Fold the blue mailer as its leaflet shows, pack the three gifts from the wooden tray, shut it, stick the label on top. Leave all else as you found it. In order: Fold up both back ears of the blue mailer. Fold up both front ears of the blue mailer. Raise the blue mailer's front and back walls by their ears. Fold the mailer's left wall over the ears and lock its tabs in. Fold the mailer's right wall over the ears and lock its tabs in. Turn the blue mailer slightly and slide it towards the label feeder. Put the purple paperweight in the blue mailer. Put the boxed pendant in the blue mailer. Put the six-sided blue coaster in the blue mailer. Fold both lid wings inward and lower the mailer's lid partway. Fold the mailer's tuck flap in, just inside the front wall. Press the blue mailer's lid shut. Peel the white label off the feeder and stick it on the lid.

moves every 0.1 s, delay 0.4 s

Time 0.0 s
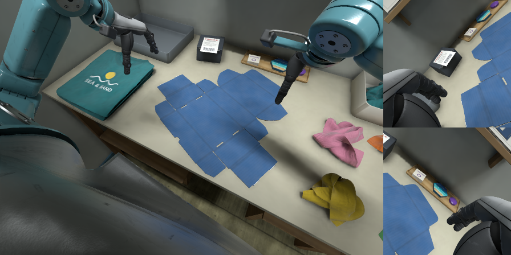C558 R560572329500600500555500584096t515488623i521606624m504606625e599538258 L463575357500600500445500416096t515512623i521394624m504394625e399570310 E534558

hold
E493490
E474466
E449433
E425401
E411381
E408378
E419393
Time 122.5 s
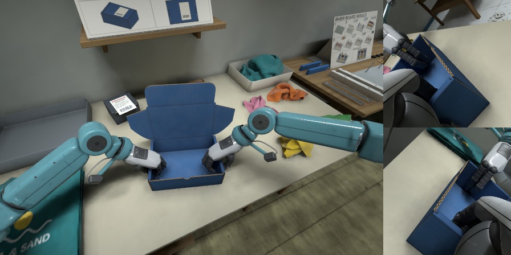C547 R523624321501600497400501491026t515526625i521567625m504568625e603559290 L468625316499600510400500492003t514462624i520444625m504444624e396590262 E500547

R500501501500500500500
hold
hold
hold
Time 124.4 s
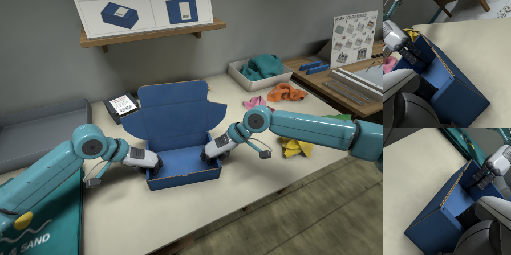C547 R519625328498600509402500479005t516536625i521555625m504556625e601560291 L465624316498600510402500481003t515462624i521444626m504444625e394589260 E500547

R483500520500489500500 L493501500500489500500
R486499516501490500500 L495500501500491500500
R489499513501492500500 L497500501500493500500
R492500509 L498500501500495500500
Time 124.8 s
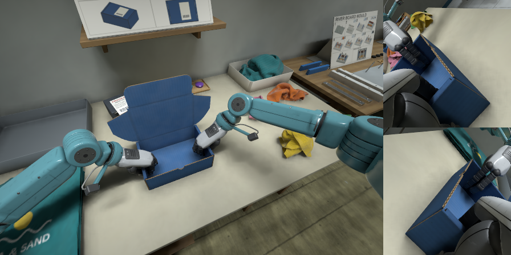C547 R512625338496600509408500461003t513537624i517555625m504556625e587561298 L462624316497600509407500463003t515462624i521444626m504444625e391589255 E500547

R495500505500498499500
R497499502 L500501500500499500500
hold
hold
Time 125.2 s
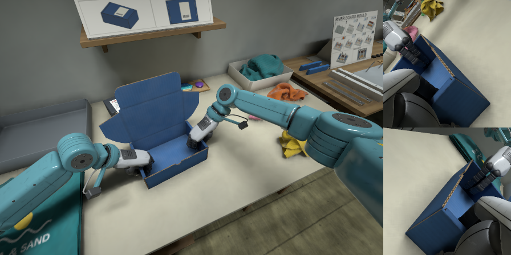C547 R507625343495600508413500450003t514537624i517555625m505556625e572562301 L460624316496600509412500452003t515463624i521444626m504444624e391590253 E500547

hold
Rt502516494i502490496m500495498 Lt501485495i499511496m500503499
Rt500501500i500499500m500499500 Lt500499500i500501500m500501500
Rt500499500i499501500m500501500 Lt500501500i500499500m500499500
R500500500t500499500i499502500m500502500 Lt500501500i500498500m500498500
Rt500499500i499502500m500503500 L500501500t500501499i500498499m500497499
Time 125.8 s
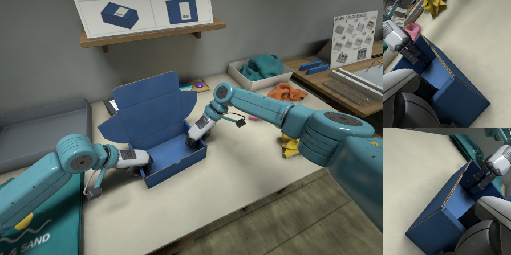C547 R506625345496600508414501448003t514537624i517555625m505556625e568561302 L459625316496600509414501449003t515463624i521445626m504444624e390590252 E500547

Rt500499500i499503500m500503500 Lt500502500i500497500m500497500
Rt501493499i500508500m500508500 Lt500508499i500490499m500491500
Rt501491499i501510500m500509500 Lt500509500i500489500m500491501
Rt501494499i503508500 Lt500507500i500493500
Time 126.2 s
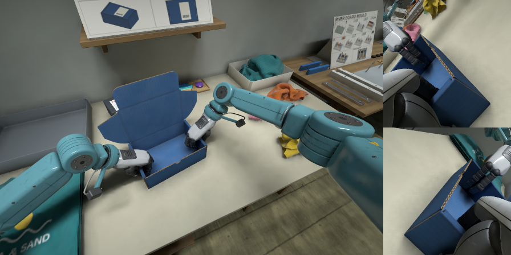C547 R506625345496600508414501449009t514533625i517556625m505557625e569561302 L459625316496600508414500450008t515466625i521442626m504442625e390590252 E500547

Rt501497500m499503500 Lt500503500
hold
Ri502501500
Rt500501500
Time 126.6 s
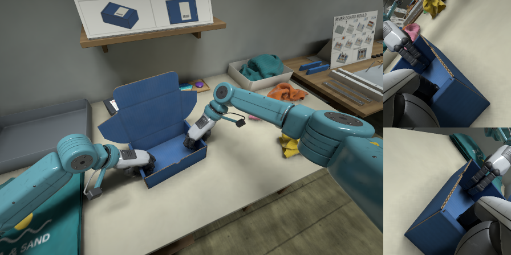C547 R506625345496600508414501449021t514528624i517563625m505565625e569561302 L459625316496600508414500450022t515472624i521434625m504435625e391590252 E500547

hold
R500497500 L500497500
R500492500 L500493500
R500482499 L501484500
R499471498 L501475500
R503460498e515478503 L501466498
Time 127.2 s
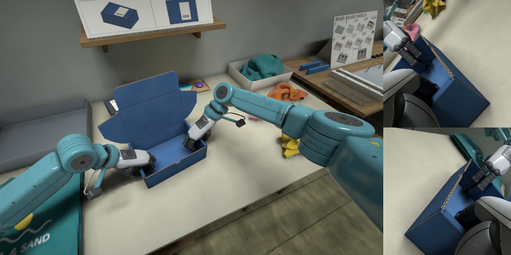C547 R506625345496600508414501449027t515525624i521568625m504568625e569561302 L459625316496600508414500450027t515474624i521432626m504432625e391590252 E500547

R512453498e521474502 L500460492
R524455495e531476497 L496458485
R536464490500501501500 L490460479500501500500
R545475485499504500500 L483465480501504498500
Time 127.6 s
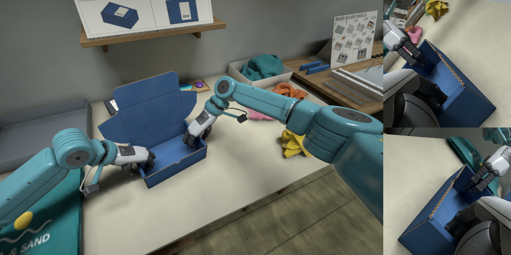C547 R506620344496600508414501449027t515526624i521568625m504568625e571558303 L460620316496600509414500450027t515474624i521432626m504432625e390588254 E500547

R550484481498507500500 L475470487502508496500
R550492478498511500500e554494472 L473476494502510494500
R550498476498514500500 L477481497502509494500
R550501475498517500500 L486488499501506496500
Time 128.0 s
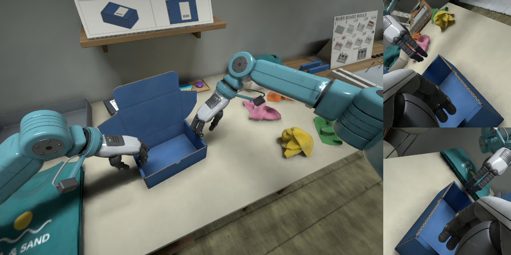C547 R513601343496599509414501449027t515526624i521568625m504568625e584549302 L459603312496600509414501450027t515474624i521432626m504432625e386582257 E500547

R550504475497519500500 L494495500
R548507476497519500500
R546507476498519500500 L499500500
R544507476498520500500
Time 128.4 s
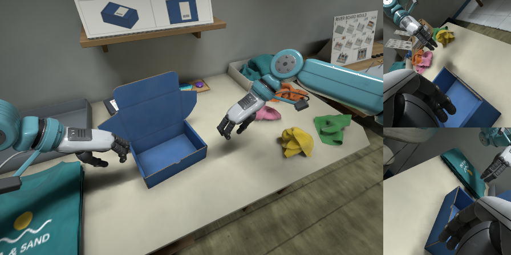C547 R536595334497600508407500463027t515526624i521568625m504568625e607546290 L448591307504599513408509461027t515474624i521432626m504432625e376572248 E500547

R544508477497520500500
R544509477497519500500
R544508477498519500500
R544507477498519500500
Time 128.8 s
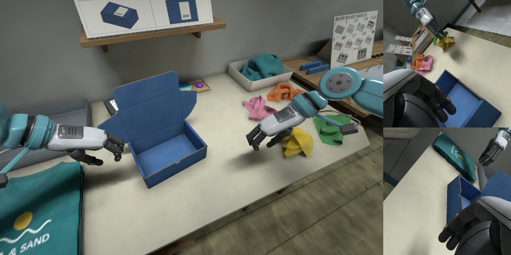C547 R556597323499600506401499490027t515526624i521568625m504568625e625546271 L447589307506599513408510463027t515474624i521432626m504432625e375571247 E500547

R544506477498519500500
R540505479498517500500
R533504484498513500500
R522502490499508500500
